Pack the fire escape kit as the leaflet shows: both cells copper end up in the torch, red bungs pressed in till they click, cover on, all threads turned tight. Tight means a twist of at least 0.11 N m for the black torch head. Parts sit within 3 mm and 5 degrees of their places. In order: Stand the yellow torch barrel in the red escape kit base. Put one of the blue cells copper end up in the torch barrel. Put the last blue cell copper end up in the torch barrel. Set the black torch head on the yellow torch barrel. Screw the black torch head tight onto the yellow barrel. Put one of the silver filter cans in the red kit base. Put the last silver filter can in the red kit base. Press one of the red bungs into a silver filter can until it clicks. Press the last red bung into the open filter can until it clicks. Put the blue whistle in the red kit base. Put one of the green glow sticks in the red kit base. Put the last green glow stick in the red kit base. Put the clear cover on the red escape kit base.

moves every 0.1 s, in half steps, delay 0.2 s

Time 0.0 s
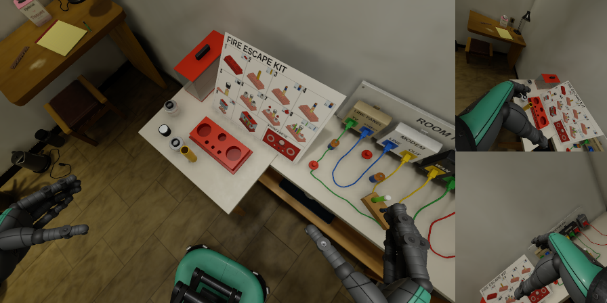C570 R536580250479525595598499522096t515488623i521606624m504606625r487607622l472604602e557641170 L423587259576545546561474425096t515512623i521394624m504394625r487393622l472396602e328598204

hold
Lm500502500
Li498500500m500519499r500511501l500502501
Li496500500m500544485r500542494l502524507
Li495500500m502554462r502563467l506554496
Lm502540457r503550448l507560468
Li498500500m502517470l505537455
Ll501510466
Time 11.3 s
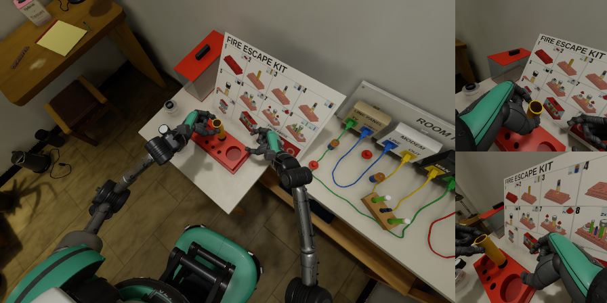C570 R500668318425561525532500595027t515517624i515576625m506544575r490541566l479539560e534666202 L473656329571570513518500402015t515474624i516433625m506455563r490458556l478459551e377670273

hold
R502498499 L499508498497500499500
L496516497495500496500
L497516499496500497500
L499514498
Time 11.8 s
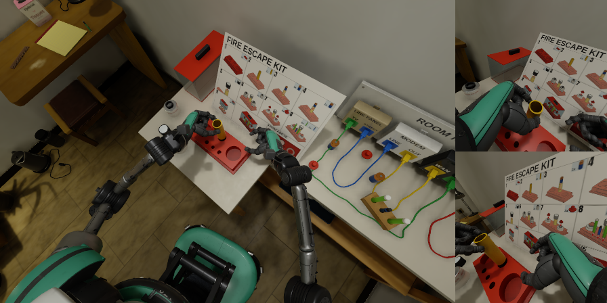C570 R500668318425561525531500595027t515517624i515576625m506544575r490541566l479539560e534666202 L473657328572569512518498402015t515474624i516433625m506455563r490458556l478459551e376671272

L500510500
L500510500
hold
L499502498
hold
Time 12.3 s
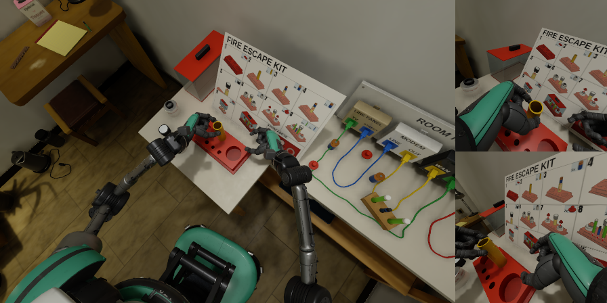C570 R500668318425561525531500595027t515517624i515576625m506544575r490541566l479539560e534666202 L473660328572569511518498402015t515474624i516433625m506455563r490458556l478459551e375672271

hold
L500510500
L500520500
L500526500
L500524500t502484496i501515496r500499500
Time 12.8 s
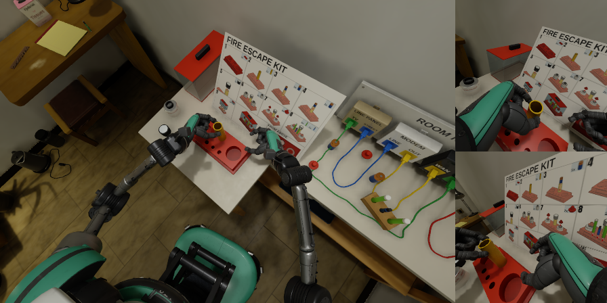C570 R500668318425561525531500595027t515517624i515576625m506544575r490541566l479539560e534666202 L473662328572569511518498402015t515474624i516433625m506455563r490458556l478459551e375673270

L499516498t501494499i501505499
Lt500501500i501500500r500501500
Lt500501500i501499500r500501500
L500498500t500502500i500499500
Lt500502500i500498500
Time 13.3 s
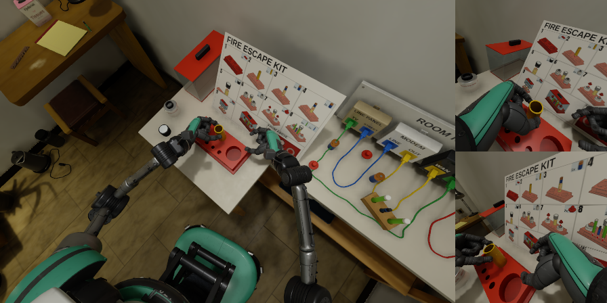C570 R500668318425561525531500595027t515517624i515576625m506544575r490541566l479539560e534666202 L473666328572569511518498402018t515476624i516431626m506455563r490458556l478459551e374675269

Lt500505500i500495500m500500502r500500501l500501501
Lt500506500i500494500m500501506r500502503l501503503
Lt500504500r500501506l500502505
Li499497500m500500506r500501504
Lm500500506r500500503l500500502
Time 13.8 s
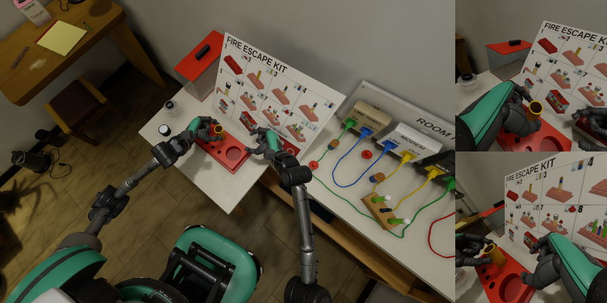C570 R500668318425561525531500595027t515517624i515576625m506544575r490541566l479539560e534666202 L473666328572569511518498402027t515482624i516425626m506456568r490460559l479461554e374675269

Lr500500502l500499503
Lr500500502
Lm500500501r500500502l501500502
Lr500500502l501500501
Lr500500502l501500501
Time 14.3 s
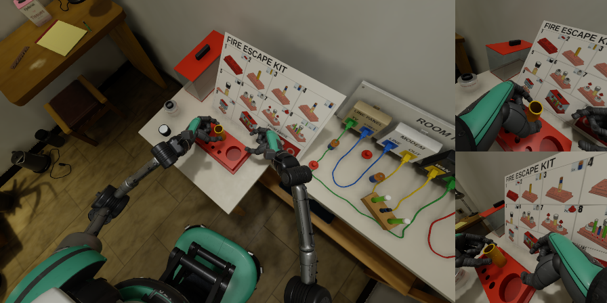C570 R500668318425561525531500595027t515517624i515576625m506544575r490541566l479539560e534666202 L473666328572569511518498402028t515483624i515424626m506456574r490460564l478460558e374675269

Ll500500501
R501498497500502500500 L497496499
R512496489500510500500t500505500i500496500m500500499r500500499l500500499 L485480497
R527492478500520500500t500501500i500499500m500500499r500499500 L469464497500502500500
R539488467500528500500m500499500 L452466508501510497500
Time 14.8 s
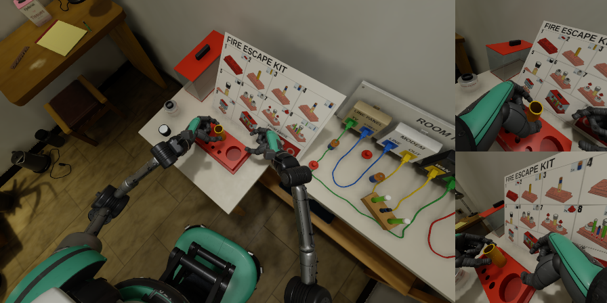C570 R501668317426561527534500594026t515518624i515575625m506544574r490541566l478539560e535667200 L471664328572569511518498402028t515483624i515423626m506456574r490460566l479461559e373674269

R547486461500534500500m500500501l501500500e529502445 L444478522500520496500e437482498
R549486460500536500500 L442500536501528493500
R548488462500534500500 L449518544502532492500
R549490464500534500500 L453526547502534492500
R551490468500536500500 L454526546502532492500
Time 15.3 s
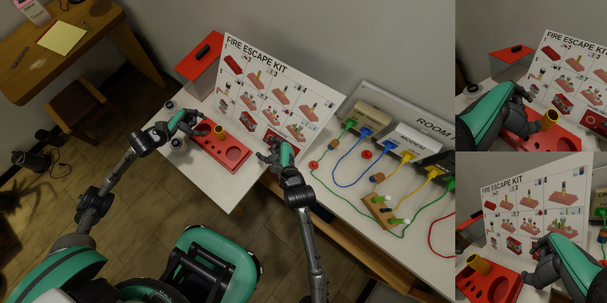C570 R514665309437561548561500579026t515519624i515575625m506544575r490540566l479539559e541668187 L458662334575566498499498400028t515483624i515423626m506456574r490460566l479461559e359670268

R552492469500536500500 L459522541501528493500
R551494472499536498500 L467518532501522493500
R552494474499536498500 L482508517
R554496477498536501500 L496502505502504499500
R555498479498536501500e500502491
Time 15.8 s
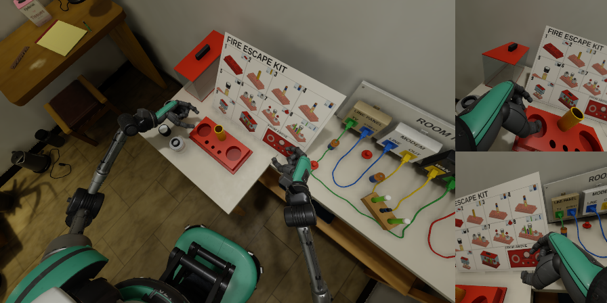C570 R529663302457562566584499555026t515519624i515575625m506544575r490540566l479539559e542670179 L449667343577561482477500403028t515483624i515423626m506456574r490460566l479461559e355668267

R555500484500536500500e500502496 L502500499
R555502488499536498500e497504504
R556506494499536498500e492506511
R558506498500536500500e491506516
R562508500500536500500e491504521
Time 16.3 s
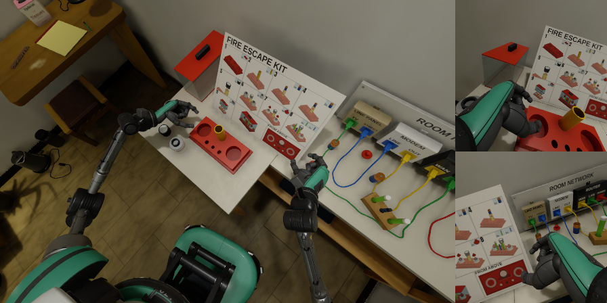C570 R545663298481562576597500524026t515519624i515575625m506544575r490540566l479539559e541671179 L449667343577562482476500403028t515483624i515423626m506456574r490460566l479461559e355668267

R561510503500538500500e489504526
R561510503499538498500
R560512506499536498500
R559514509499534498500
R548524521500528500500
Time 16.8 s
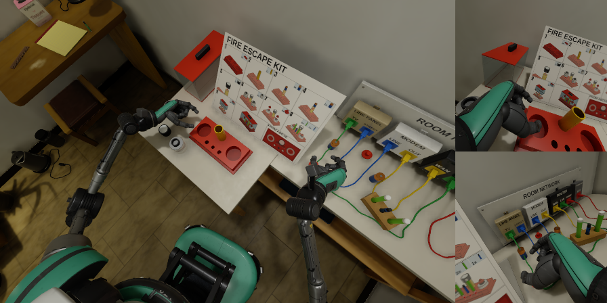C570 R562666299507562578600500491026t515519624i515575625m506544575r490540566l479539559e539672186 L449667343577562482476500403028t515483624i515423626m506456574r490460566l479461559e355668267

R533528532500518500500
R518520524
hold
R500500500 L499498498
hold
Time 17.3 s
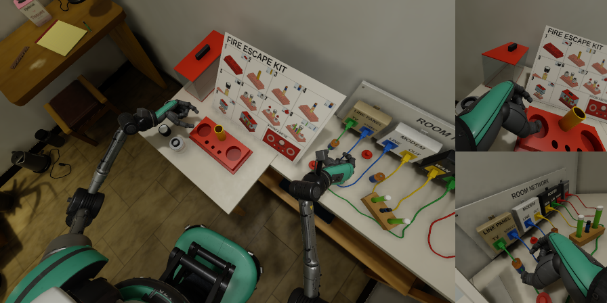C570 R570671304518562576597500477026t515519624i515575625m506544575r490540566l479539559e535671193 L449667343577562482476500403028t515483624i515423626m506456574r490460566l479461559e355668267

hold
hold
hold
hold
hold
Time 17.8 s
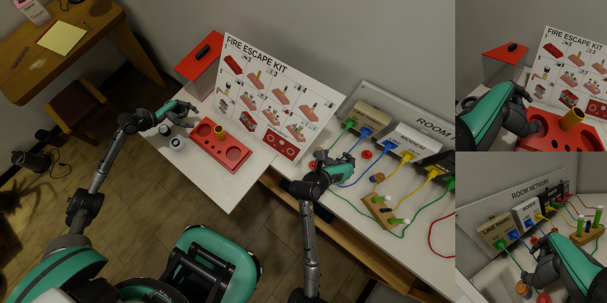C570 R570671304518562576597500477026t515519624i515575625m506544575r490540566l479539559e535671193 L449667343577562482476500403028t515483624i515423626m506456574r490460566l479461559e355668267

R495498496500492500500
R490498490500482500500
R485498485498474501500e524496460
R482498485498470501500
R482498485497466499500
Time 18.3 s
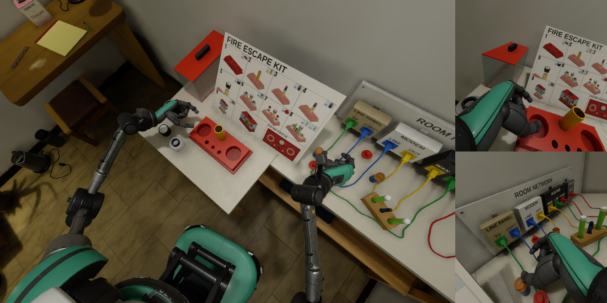C570 R568671303510563577599500488026t515518624i515575625m506544575r490540566l479539559e538671188 L449667343577562482476500403028t515483624i515423626m506456574r490460566l479461559e355668267

R482498485497466499500
R483498486498472501500
R487498489500478500500
R493498495500486500500
hold
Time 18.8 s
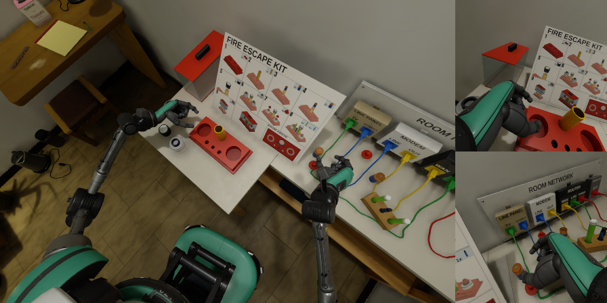C570 R563670299489564576599499514026t515518624i515575625m506544575r490540566l479539559e542670178 L449667343577562482476500403028t515483624i515423626m506456574r490460566l479461559e355668267

R500498500
hold
R500502500
R498512513
R494524526498500501500t500502500i500498500
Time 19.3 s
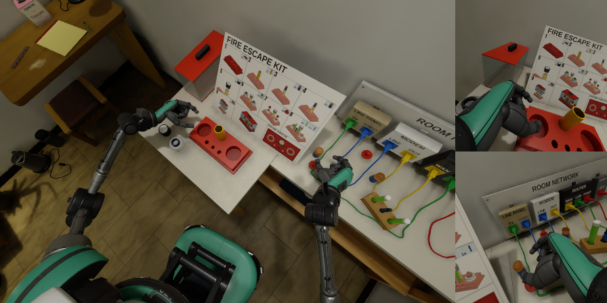C570 R562670299487564576599500517026t515518624i515575625m506544575r490540566l479539559e543669177 L449667343577562482476500403028t515483624i515423626m506456574r490460566l479461559e355668267

R491530534t500503500i500497500m500500499r500501499
R492530536t501509499i501492499m500500497r500501498l500500499
R494528531t500501500i500499500m500500499r499500500l500500501
R494522526t500506499i500494499m500500499r500500499l500500499
R497514515t499497501i499503501m500500502r500500501l500500501
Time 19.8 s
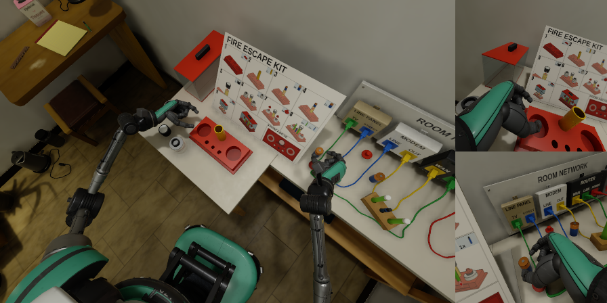C570 R561678307487565575599500517017t516524624i516570625m506544572r490540565l479539559e539672184 L449667343577562482476500403028t515483624i515423626m506456574r490460566l479461559e355668267

hold
hold
Rt500503500i500497500
Rt500506500i500494500
Rt500506500i500494500
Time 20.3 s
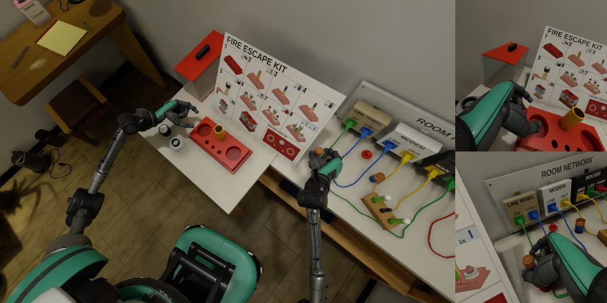C570 R560679309487564575599500517020t515522625i515572626m506543574r490540566l479539560e538672186 L449667343577562482476500403028t515483624i515423626m506456574r490460566l479461559e355668267

Rt500505500i500494500
Rt500505500i500494500
Rt500500499
Rt501506498i501493498m500500499r500500499l500500499
Rt501513496i502487496m500500497r500500497l500500497
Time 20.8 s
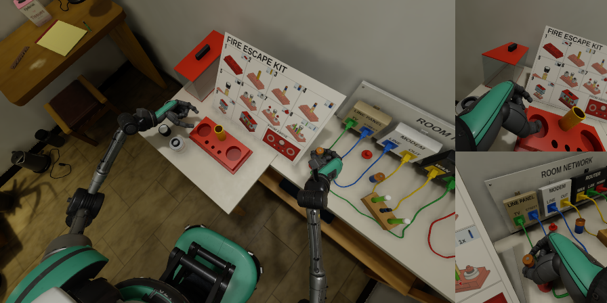C570 R561679309487564575599500517012t515528625i515566626m506543574r490540566l479539560e538672186 L449667343577562482476500403028t515483624i515423626m506456574r490460566l479461559e355668267

Rt502519494i503484494l501500497
Rm500500497r500500497
Rt502518495i502484495m500500497r500500497l501501498
Rm500500497r500500497l501500498
Rm500500497r500500497l500500498
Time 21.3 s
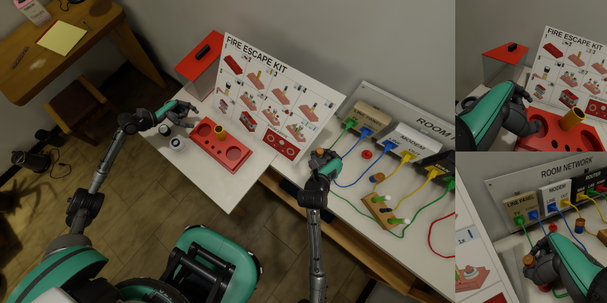C570 R561680309487565575599500517009t515529624i516564625m506544570r490540562l479539556e538672186 L449667343577562482476500403028t515483624i515423626m506456574r490460566l479461559e355668267

Ri503483494m500500497r500500497l500500498
hold
R499482498m500500497r500501498l500501498
R499454498e512482505
R493424492e517474507
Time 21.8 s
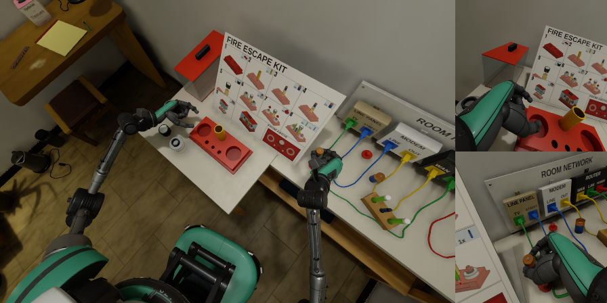C570 R560678309487564575599500517009t515529624i515564625m507544566r491540558l479540553e538672186 L449667343577562482476500403028t515483624i515423626m506456574r490460566l479461559e355668267

R482404485500498500500m500501498r499501498l500501499e519472506
R474396478500496500500e517474507
R472392474500496500500e516472509
R464396476500494500500r500502499l500501499e515470515
R451402481501494502500e508470523
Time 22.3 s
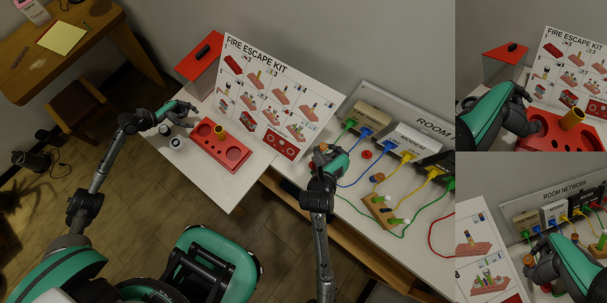C570 R556655305486564575598500519010t515529624i515564625m507545563r490542556l478541551e543665188 L449667343577562482476500403028t515483624i515423626m506456574r490460566l479461559e355668267

R432414489501492502500e502476533
R414430497500490500500e494480542
R403452505498490501500e485486547
R396466514500488500500e477490549
R393482517500488500500e472496549
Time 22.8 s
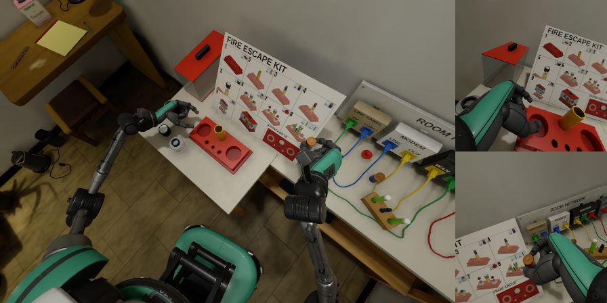C570 R536634302480564574597500526010t515529624i515564625m507545563r490543556l478542551e542659197 L449667343577562482476500403028t515483624i515423626m506456574r490460566l479461559e355668267

R391494521500488500500e468498550
R390498524500488500500e465498549
R392498523500488500500e461496549
R393502525500488500500e458496548
R392504527501488502500e455496547
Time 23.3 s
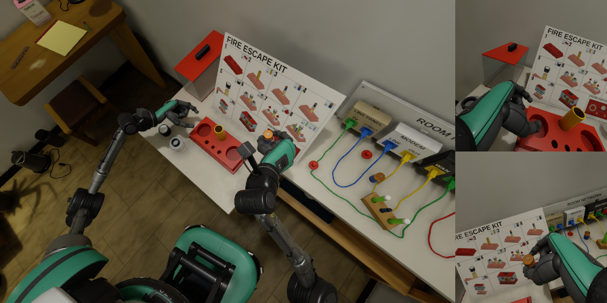C570 R508632307473564571593500536010t515529624i515564625m507545563r490543556l478542551e533658210 L449667343577562482476500403028t515483624i515423626m506456574r490460566l479461559e355668267

R395510533501488502500e452496545
R398514538500488500500e459484541
R412528548500488500500e470478532
R432546560500490500500e471490525
R456560561500492500500e470508516
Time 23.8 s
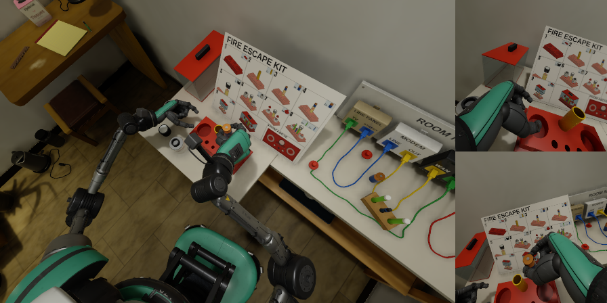C570 R480636317465564568589500546010t515529624i515564625m507545563r490543556l478542551e522655221 L449667343577562482476501403028t515483624i515423626m506456574r490460566l479461559e355668267

R475564546501494502500e480518504
R491550525501496502500
R500524509
hold
R501500497
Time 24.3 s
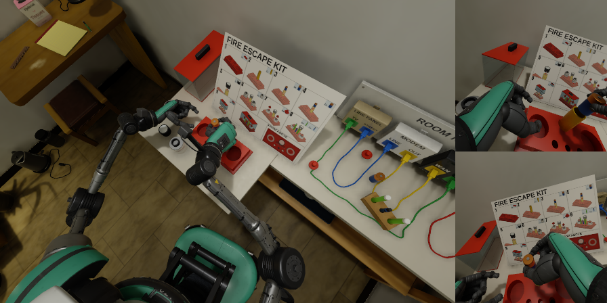C570 R473649327462564566587500550010t515529624i515564625m507545563r490543556l478542551e518658223 L449667343577562482476500403028t515483624i515423626m506456574r490460566l479461559e355668267

hold
R501504502
R502508504497500499500
R501512502
R500512500
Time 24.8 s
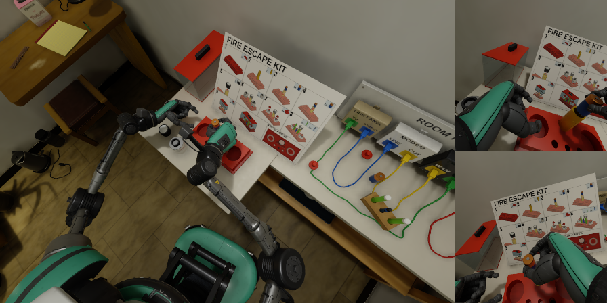C570 R473650327462565566587501550010t515529624i515564625m507545563r490543556l478542551e518658223 L449667343577562482476500403028t515483624i515423626m506456574r490460566l479461559e355668267

R502512499
R502510499
R500506500
hold
hold
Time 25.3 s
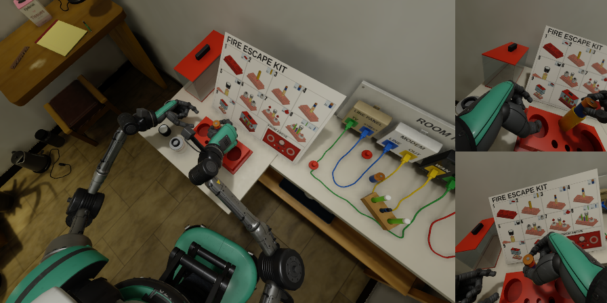C570 R474653327462565566587501550010t515529624i515564625m507545563r490543556l478542551e518659222 L449667343577562482476500403028t515483624i515423626m506456574r490460566l479461559e355668267

hold
R501508497
R501516497
R500522500
R500520500t502513496i502487496
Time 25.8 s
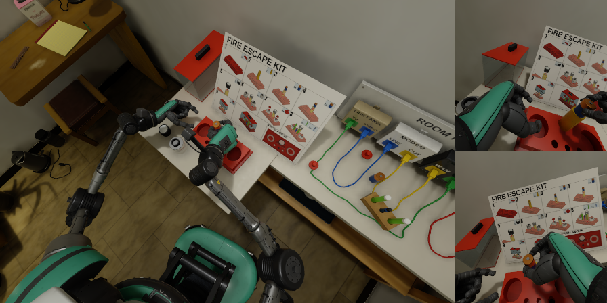C570 R474655327462565566587501550010t515529624i515564625m507545563r490543556l478542551e518660222 L449667343577562482476500403028t515483624i515423626m506456574r490460566l479461559e355668267

Rt501504499i501496499
Rt500499500i500501500
Rt500499500i500501500
Rt500498500i500501500
Rt500498500i500502500
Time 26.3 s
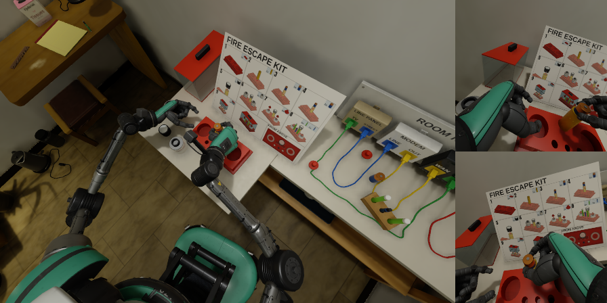C570 R474657327462565566587501550013t515528624i515566625m507545563r490543556l478542551e518662221 L449667343577562482476500403028t515483624i515423626m506456574r490460566l479461559e355668267

Rt500494500i500506500m500499503r500499502l500499501
Rt500494500i500506500m500500506r500496504l501497503
Rm500500506r500499505l501498506
Rm500500506r500499503l501498505
Rm500499505r500501505l500500502
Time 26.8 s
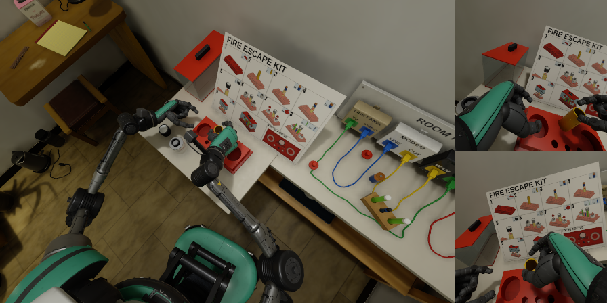C570 R474657327462565566587501550021t515522624i515572625m507544568r490540559l479540554e518661221 L449667343577562482476500403028t515483624i515423626m506456574r490460566l479461559e355668267

Rm500499504l500500502
hold
Rr500500502l501499502
Rl500500502
R501498497r500499501
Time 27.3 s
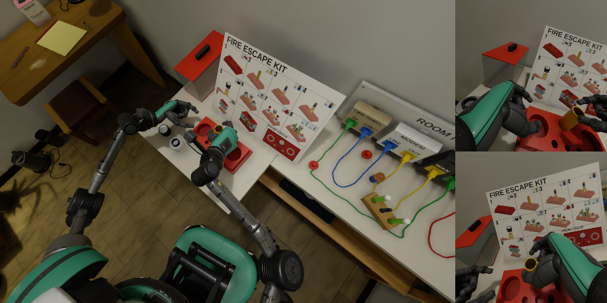C570 R474657327462565566587501550022t515521624i515573625m507543574r490541565l479539558e517661221 L449667343577562482476500403028t515483624i515423626m506456574r490460566l479461559e355668267

R509480484r500499501l500500501
R522462470500502500500t500498500i499502500
R541460459500510500500e529490486
R558472457500522500500i500501500e532492483
R572490461498530501500e526500481
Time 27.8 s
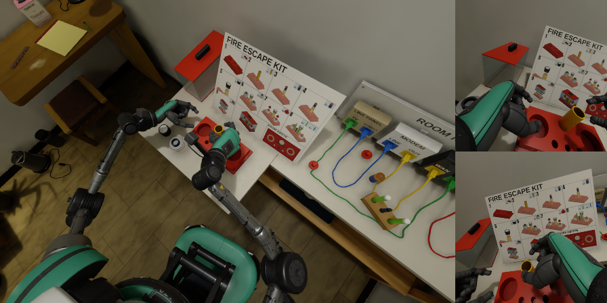C570 R478652322464565567588501547024t515520624i515574625m507543574r490540566l478539560e521661219 L449667343577561482476500403028t515483624i515423626m506456574r490460566l479461559e355668267

R577504465497534499500e521506480
R577512469497536499500e517506481
R578512471499538498500e515504482
R578512471500538500500e514504483
R579512470498538501500e515504485
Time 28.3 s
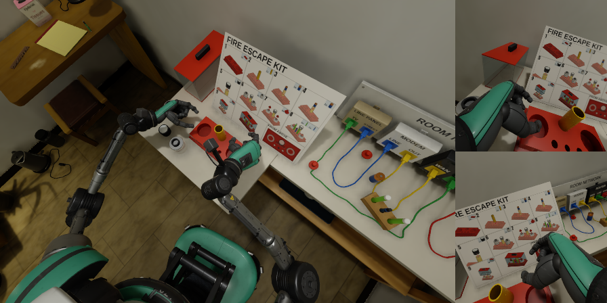C570 R499652313486566574598501518024t515519624i515574625m507543574r490540566l478539560e527661214 L449667343577562482476500403028t515483624i515423626m506456574r490460566l479461559e355668267

R578512468497538499500e513502486
R578512471497536499500e511502487
R576510472499536498500e511500487
R578512471499538498500e510500490
R578512471498538501500e510498492
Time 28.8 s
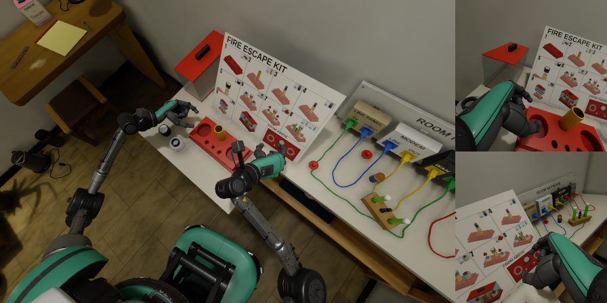C570 R521655305511566574599501485024t515519624i515574625m507543574r490540566l478539560e531662210 L449667343577562482476500403028t515483624i515423626m506456574r490460566l479461559e355668267

R578512471498536501500e510498492
R579512473499536498500e508498493
R577508474499538498500e492512498
R577508474500538500500e462540505
R576512472498536501500e452546508
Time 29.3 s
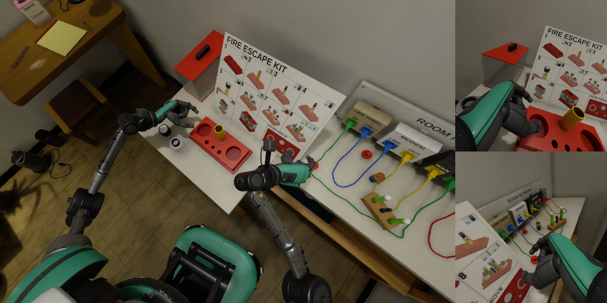C570 R543658298535567566588501452024t515519624i515574625m507543574r490540566l478539560e532663208 L449667343577562482476500403028t515483624i515423626m506456574r490460566l479461559e355668267

R578516471497536499500e462530509
R579514473498538496500e476510511
R579512473499538498500e485498515
R579510473499536498500e495490516
R579510473499536498500
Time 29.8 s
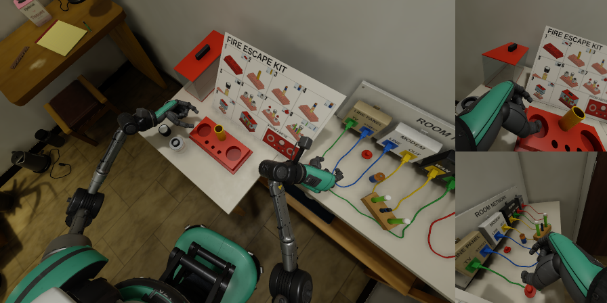C570 R564662290554568550567501426024t515519624i515574625m507543574r490540566l478539560e524669210 L449667343577562482476501403028t515483624i515423626m506456574r490460566l479461559e355668267

R580512475500538500500
R581512474500538500500
R581516476500534500500
R570524487499524498500
R556530499500514500500
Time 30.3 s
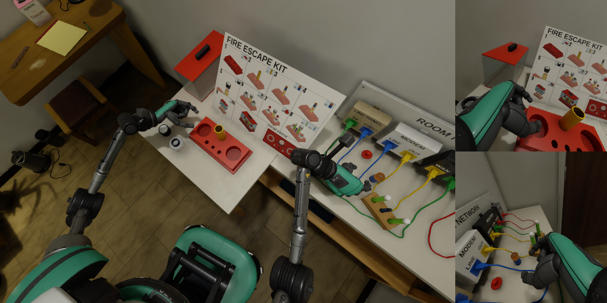C570 R586665283567568528539500408024t515519624i515574625m507543574r490540566l478539560e525662216 L449667343577562482476500403028t515483624i515423626m506456574r490460566l479461559e355668267

R531522503
R510506501500500500500
hold
hold
hold
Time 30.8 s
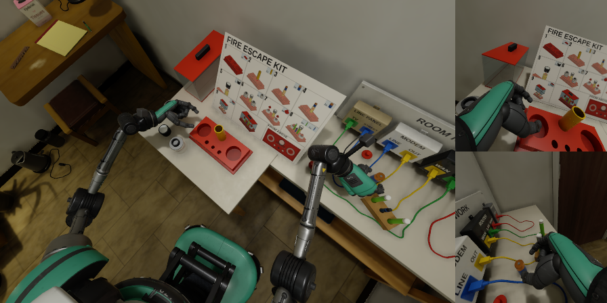C570 R594670283569568524533500406024t515519624i515574625m507543574r490540566l478539560e525658218 L449667343577562482476500403028t515483624i515423626m506456574r490460566l479461559e355668267

hold
R511514503
R523528504i500499500
R528534505t501505500i500495499r500500499l500500499
R529534507t501502500i500499500r499500500l501500500
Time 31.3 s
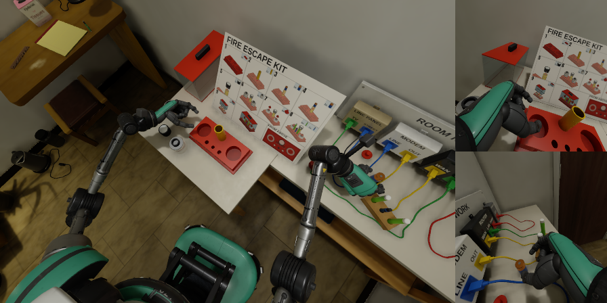C570 R596673283569568524533500406024t515519624i515574625m507543574r490540566l478539560e525657219 L449667343577562482476500403028t515483624i515423626m506456574r490460566l479461559e355668267

R527530508t500506499i500495499r500500499l501500499
R523524508t500499500i500501500r500500501l501500500
R514512504
Rl500500501
hold
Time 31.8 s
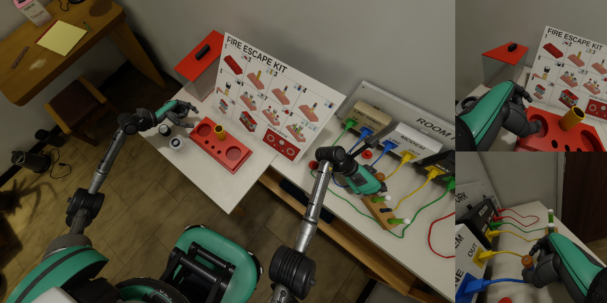C570 R603680285569568524533500406020t515522624i515571625m507543574r490540566l479539559e524651222 L449667343577562482476500403028t515483624i515423626m506456574r490460566l479461559e355668267

Rt500502500i500499500
Rt500505500i500497500
hold
Rt500504500i500497500
Rt500503500i500497500
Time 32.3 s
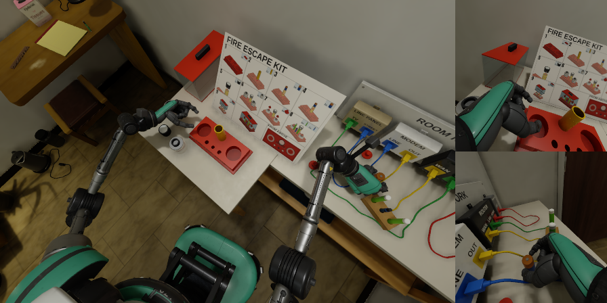C570 R603680285569568524533500406016t515525624i515570625m507543574r490540567l479539560e524651222 L449667343577562482476500403028t515483624i515423626m506456574r490460566l479461559e355668267

Rt500503500i500497500
Rt500503500i500497500
Rt500503500i500497500
Rt500499500i500499500
Rt500505499i500495499r500500499l500500499
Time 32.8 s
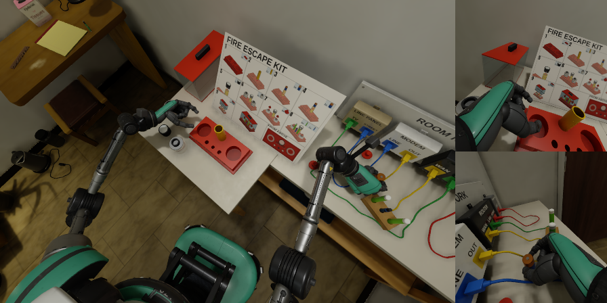C570 R603680285569568524533500406012t515528624i516567625m507543574r490540567l479539560e524651222 L449667343577562482476500403028t515483624i515423626m506456574r490460566l479461559e355668267

Rt501512497i501489497m500500497r500500497l500500497
R500500500t501517495i502485495l501500497
Rm500500497r500500497
Rt501516495i502485495m500500497r500500497l501501497
Rm500500497r500500497
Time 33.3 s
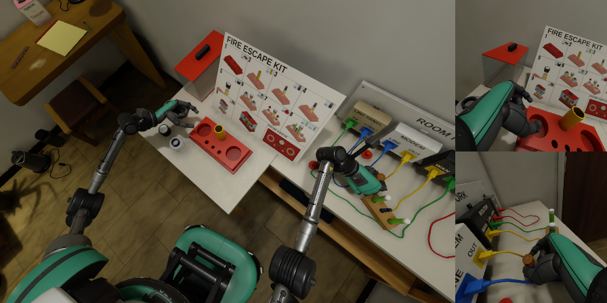C570 R603680285569568524533500406009t515530624i515565625m507543571r490540563l479539557e524651222 L449667343577562482476500403028t515483624i515423626m506456574r490460566l479461559e355668267

Rm500500497r500500497l500500498
Rm500500497r500500497l500500498
R500494500
R498472501500498500500m500500497r500501497l500501498
R489448504500496500500
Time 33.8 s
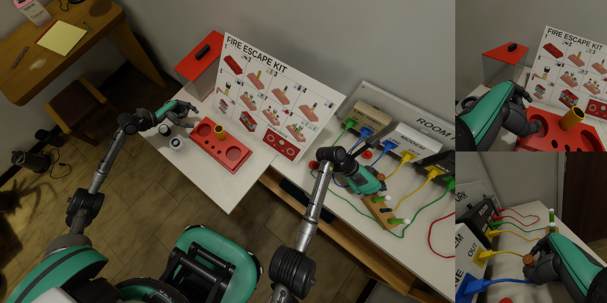C570 R603679285569568524533500406009t515530624i515565625m507543566r490540559l479540553e524651222 L449667343577562482476500403028t515483624i515423626m506456574r490460566l479461559e355668267

R458442511500486500500
R427448521500476500500m500501499r499501499l500501499
R410456527500472500500e497546474
R407458530500470500500
R407458530500468500500m500501499r500502499
